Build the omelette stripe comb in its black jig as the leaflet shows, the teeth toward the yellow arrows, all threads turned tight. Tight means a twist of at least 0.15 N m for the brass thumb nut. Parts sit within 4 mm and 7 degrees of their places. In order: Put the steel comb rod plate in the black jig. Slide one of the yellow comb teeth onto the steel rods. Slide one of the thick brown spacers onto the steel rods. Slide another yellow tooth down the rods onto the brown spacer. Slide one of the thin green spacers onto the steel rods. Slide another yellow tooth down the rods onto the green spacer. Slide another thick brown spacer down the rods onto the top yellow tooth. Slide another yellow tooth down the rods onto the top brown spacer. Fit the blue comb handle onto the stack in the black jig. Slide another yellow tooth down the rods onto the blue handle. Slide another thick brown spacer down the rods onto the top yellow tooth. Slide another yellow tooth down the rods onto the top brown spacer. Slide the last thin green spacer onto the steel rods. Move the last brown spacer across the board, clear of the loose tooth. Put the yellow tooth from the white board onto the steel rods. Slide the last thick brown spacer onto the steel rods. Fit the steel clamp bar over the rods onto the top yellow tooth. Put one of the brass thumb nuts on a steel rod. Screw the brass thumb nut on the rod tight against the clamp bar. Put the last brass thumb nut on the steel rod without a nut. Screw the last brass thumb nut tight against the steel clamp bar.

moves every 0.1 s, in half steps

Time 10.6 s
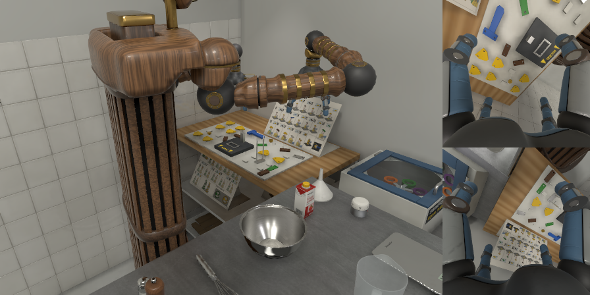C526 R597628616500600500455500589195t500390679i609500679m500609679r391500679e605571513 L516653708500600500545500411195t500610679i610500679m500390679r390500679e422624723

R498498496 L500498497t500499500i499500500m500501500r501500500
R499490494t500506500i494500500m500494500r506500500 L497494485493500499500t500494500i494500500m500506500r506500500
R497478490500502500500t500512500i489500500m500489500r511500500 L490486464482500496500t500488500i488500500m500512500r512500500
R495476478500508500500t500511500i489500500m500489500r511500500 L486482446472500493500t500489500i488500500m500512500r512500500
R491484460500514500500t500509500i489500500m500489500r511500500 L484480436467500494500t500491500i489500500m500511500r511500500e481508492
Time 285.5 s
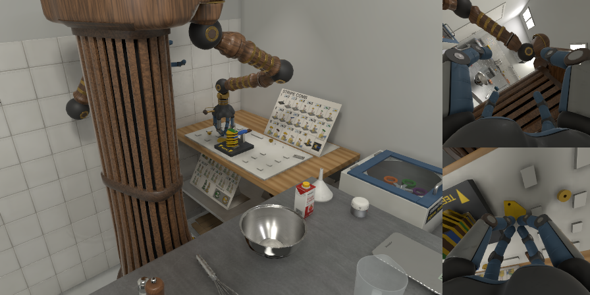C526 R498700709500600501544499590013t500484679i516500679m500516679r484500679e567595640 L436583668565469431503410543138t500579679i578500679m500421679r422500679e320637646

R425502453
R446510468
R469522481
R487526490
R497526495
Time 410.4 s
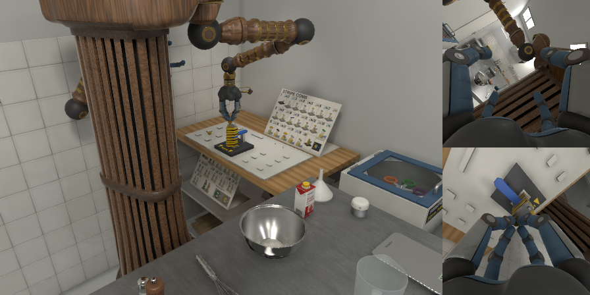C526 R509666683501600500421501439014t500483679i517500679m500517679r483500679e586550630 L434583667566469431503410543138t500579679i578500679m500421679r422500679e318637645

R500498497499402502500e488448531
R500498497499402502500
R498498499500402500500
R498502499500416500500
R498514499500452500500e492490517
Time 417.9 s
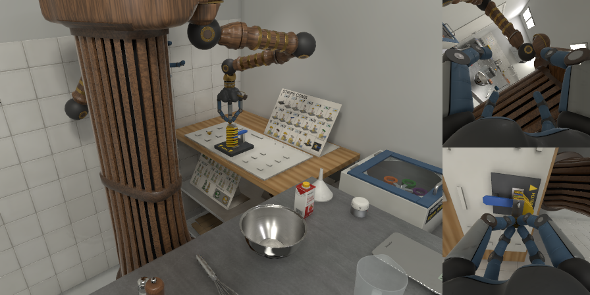C526 R509668683500600500401500510013t500483679i517499679m501516678r483500679e587563623 L434583667566470431503410543138t500579679i578500679m500421679r422500679e319637645

R501508498500604500500e495566468
R501508498500606500500t500501500m497502502e492566468
R501508498501604498500i500502500m497503502e489568469
R501508498501604498500r500501500e485570468
R501508498498604499500e481572470
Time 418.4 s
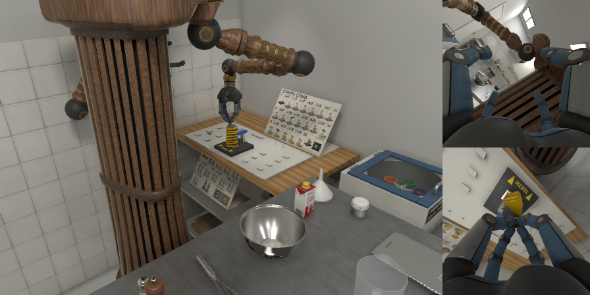C526 R509668683500600500453500588012t500483679i517500679m500515678r483500679e585580614 L434583667566470431503410543138t500579679i578500679m500421679r422500679e319637645

R501508498498604499500e478574470
R501508498501604498500m497504502e474574469
R501508498501604498500e469574468
R500508497498604499500e464576469
R501508498498606499500m497504503e459576471
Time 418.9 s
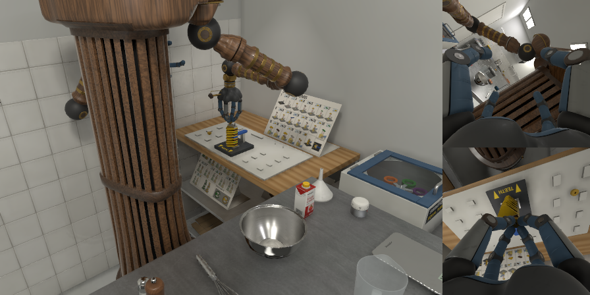C526 R509668683500600500547500588012t500484679i516501679m501516678r483501679e577600605 L434583667566470431503410543138t500579679i578500679m500421679r422500679e319637645

R501508498501606498500i500500501m497505503e454576471
R500506497501604498500e449576470
R500506497500604500500i500501500m499501501r501498501
R500506500500598500500t500500499m500499499r501497501e443568478
R501506498500562497500m501497498r501497500
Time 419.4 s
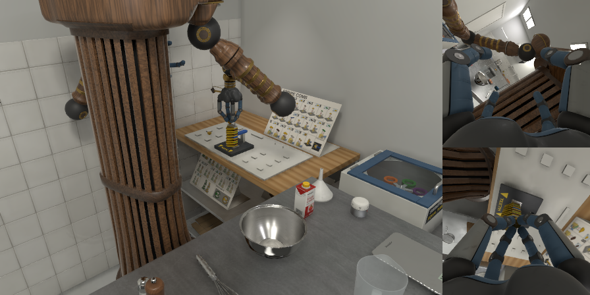C526 R509668683499600500599501516017t500483679i518499679m498520681r484503679e564620597 L434583667566470431503410543138t500579679i578500679m500421679r422500679e319637645

Rm502497498r501495500
Ri498503499m502497498
Rt500501500r500494500
R500500497500500500500m502497498r500493500
Ri498504499r500493500
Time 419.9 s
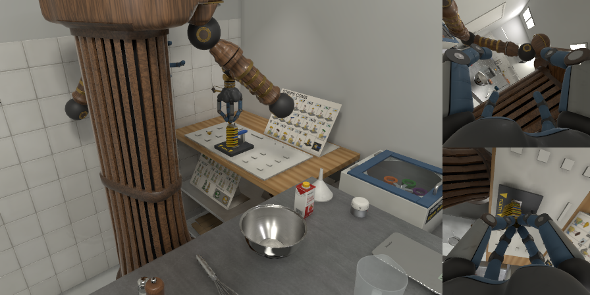C526 R509668683500600500599500513014t500483679i517500679m500517679r483501679e562621597 L435583667566470431503410543138t500579679i578500679m500421679r422500679e319637645

Rt500501500r500494500
Rm500499500
R500498497500500500500m499500501r500495500
Ri498501500
Rt500501500i498500500
Ri499499500r500503500
Ri500498500r500504500
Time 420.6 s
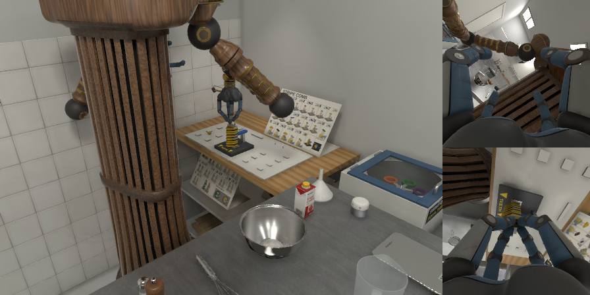C526 R509668683500600500599500514013t500484679i516502679m500516679r483496679e563621597 L434583667566470431503410543138t500579679i578500679m500421679r422500679e319637645

hold
Ri500498500r500503500
Ri500498500
hold
Rt500496500i505497500m500505500r495501500
Rt500489500i511497500m500509500r489501500
Rt500488499i513498500m500509500r490500500
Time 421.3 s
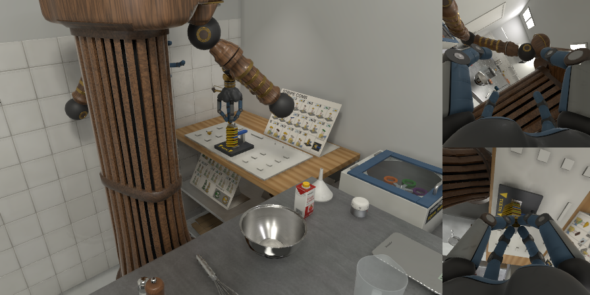C526 R509668683500600500599500513020t500480679i520499679m500520679r480501679e563621597 L434583667566470431503410543138t500579679i578500679m500421679r422500679e319637645

R498498499t500493500i507500500r494499500
Rt500499500i502501500
hold
R500504497i499501500
R500516500500502500500t500501500e507492501
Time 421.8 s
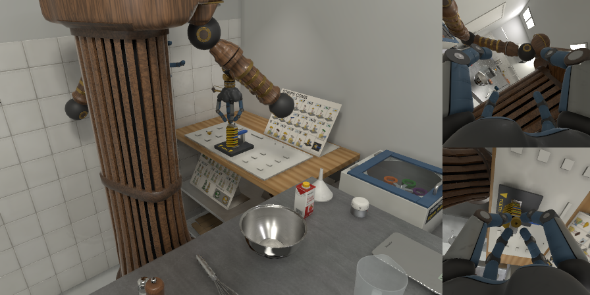C526 R509668683500600500599500513032t500474679i526499678m500526679r474500679e562621597 L434583667566470431503410543138t500579679i578500679m500421679r422500679e319637645

R500518500e512488501
R498510499501502498500e507494501
R500500497
hold
Rt500505500i496500500m500495500r505500500
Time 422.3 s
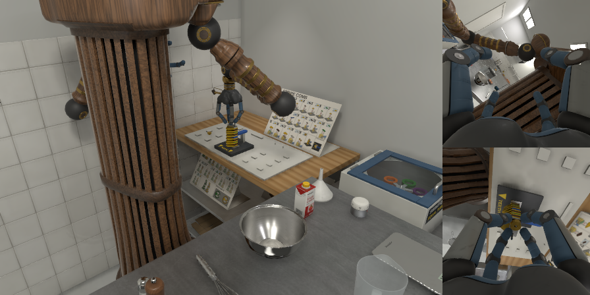C526 R509671683501600500599499512032t500474679i526500678m500526679r474500679e564620597 L435583667566470431503410543138t500579679i578500679m500421679r422500679e319637645

hold
Rt500505500i496500500m500494500r505500500
Rt500503500i495500500r505500500
Rt500503499i497500499m500496498r504500498
Rt500507496i490500495m500489494r511500494
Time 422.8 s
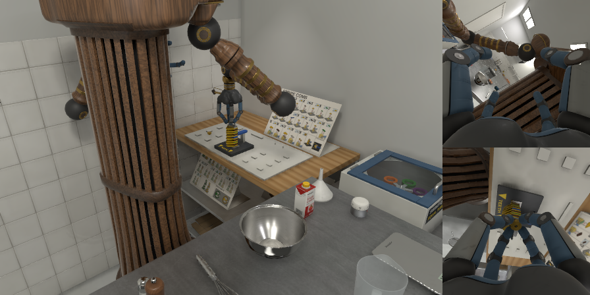C526 R509670683501600500599499512021t500479679i521500679m500520679r479500679e564620597 L434583667566470431503410543138t500579679i578500679m500421679r422500679e319637645

Rt500511493i486500491m500484490r516500490
Rt500509494i488500493m500487492r514500492
R498500499t500509495i488500493m500486492r514500492
R498502499t500511494i486500492m500484491r516500491e511488506
R498502499i485500492r517500491e515482507
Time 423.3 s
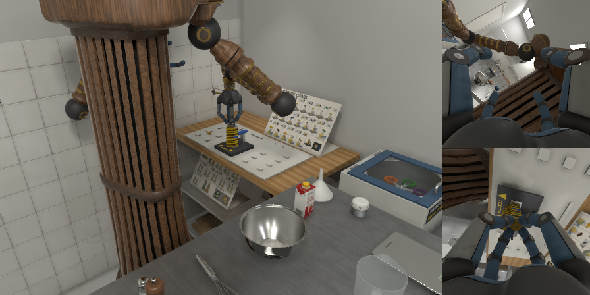C526 R509671683501600500599499512018t500480678i520500677m500518678r480500678e565619598 L434583667566470431503410543138t500579679i578500679m500421679r422500679e319637645

Rt500513493i484500491m500482490r518500489
Rt500514492i481500489m500480488r521500488
Rt500516491i479500487m500477486r523500486
Rt500517490i478500486m500476485r524499485
R501502498500508500500e506494502
R501502498500524500500e519478508
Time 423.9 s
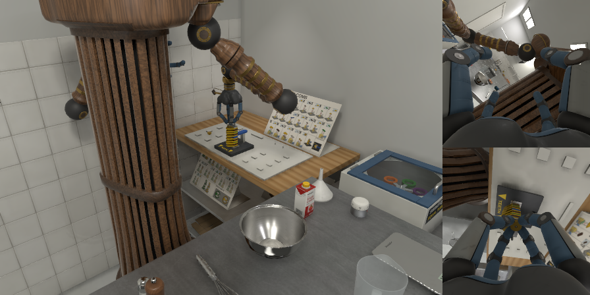C526 R509671683501600500600499510017t500481678i519500677m500518677r481500677e566617598 L434583667566470431503410543138t500579679i578500679m500421679r422500679e319637645

R500502497500534500500e526468513
R498502499500538500500e513484506
R498500499502540501500m496477486
R498500499502540501500
R498502499500540500500e479526491
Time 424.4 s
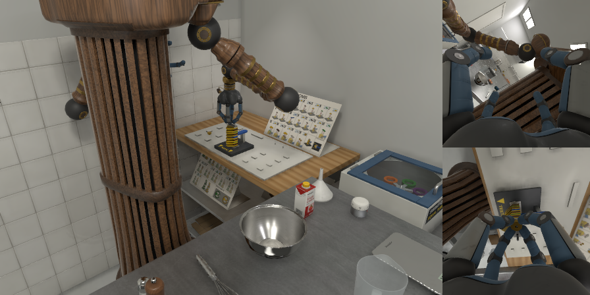C526 R509671683500600500597500475018t500481678i520498677m503518677r482502677e567616598 L435583667566470431503410543138t500579679i578500679m500421679r422500679e319637645

R501502498500540500500i477503486m493476485r522496486
R501502498500540500500
R498500499500542500500i477505486m491476485r521494487
R498500499500534500500e480522497
R500502497500518500500
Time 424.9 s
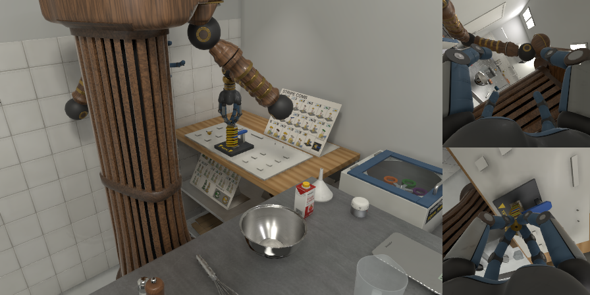C526 R509671683500600500582500443017t500481678i518496676m505518677r481504677e561623596 L434583667566470431503410543138t500579679i578500679m500421679r422500679e319637645

Rt501517490i480507488m489477486r523491486
R498500499
Rt501517490i481509488m488477486r524489485
R498500499501496498500t500510495i489504494m496487493r514496493
R498500499501482498500t500501500i499500500m500499500r502500500
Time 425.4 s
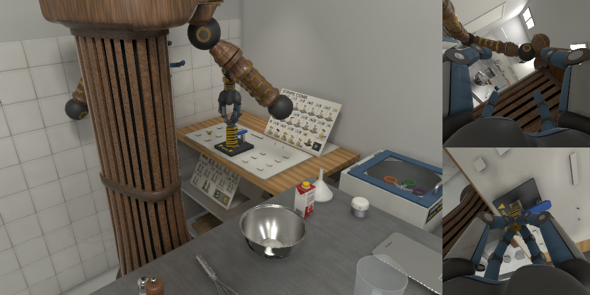C526 R509671683501600500583500444018t500481678i518496676m504518677r481504678e561623596 L435583667566470431503410543138t500579679i578500679m500421679r422500679e319637645

R500500497500472500500t500499500i501500500m500501500r499500500
R500502497500470500500t500498500i501500500m500501500
R500502497500476500500t500498499i501500499m500501499r499500499
R500500497500488500500i502500499m500502499r499500499
R498498499t500499499
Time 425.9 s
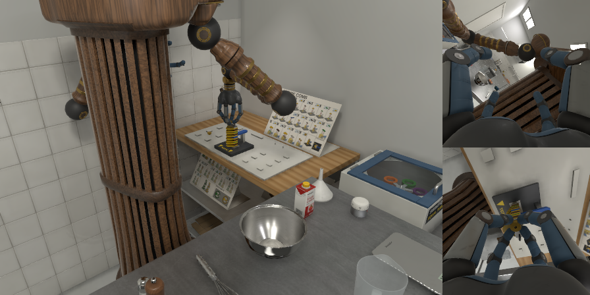C526 R509671683501600500592499462024t500477678i521496676m504521677r478504678e565619597 L435583667566470431503410543138t500579679i578500679m500421679r422500679e319637645

R498494499
R500494497500488500500i500499500r500501499e512486507
R500496497500466500500i499500500
R500498497500448500500r500501500
R498500499500444500500t500499501i500501501m499501501r499499501e532456518
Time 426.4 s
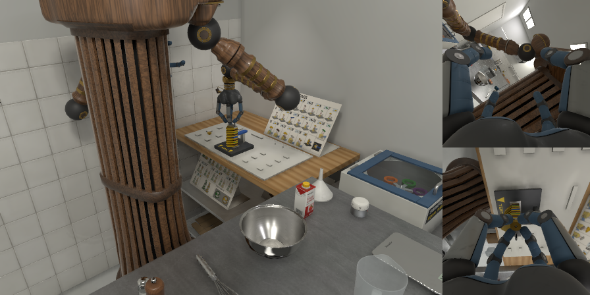C526 R509671683501600500599499490025t500477677i521496676m504522677r477504677e569614600 L435583667566470431503410543138t500579679i578500679m500421679r422500679e319637645

R501498498499454502500i501501501m499502501
R501498498499478502500i502501501r499498501
Rt500499501i503502502m498502501r499498501
R497498498502500501500i503502502m498502501r498497501
Rt500504501i498503502m497497501r503497501
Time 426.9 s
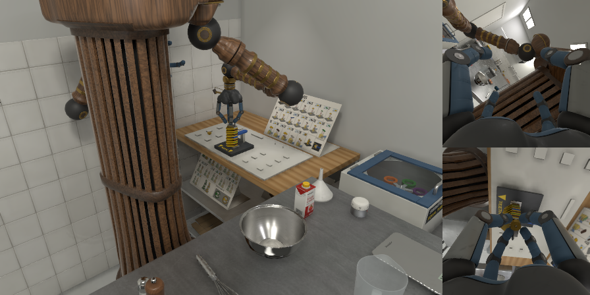C526 R509670683500600500600500505029t500475679i524499678m501524678r475501678e572609601 L434583667566470431503410543138t500579679i578500679m500421679r422500679e319637645

R500500497
Rt500505500i495501500m499496500r505499500
Rt500503498i496500498m500497498r504500498
Rt500508495i489500494m500490494r511500494
Rt500512493i483500490m500483490r517500490
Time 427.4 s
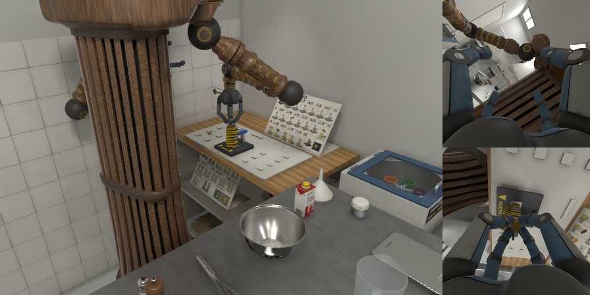C526 R509671683500600500600500505020t500480678i519500678m500520678r480500678e572609601 L435583667566470431503410543138t500579679i578500679m500421679r422500679e319637645

Rt500514492i481500488m500480489r520500488
R500500497t500517490i477500485m500476486r524500485
R500502497r525500485
Rt500517490i477500486
hold
Rm501476486
hold
R501500498500508500500
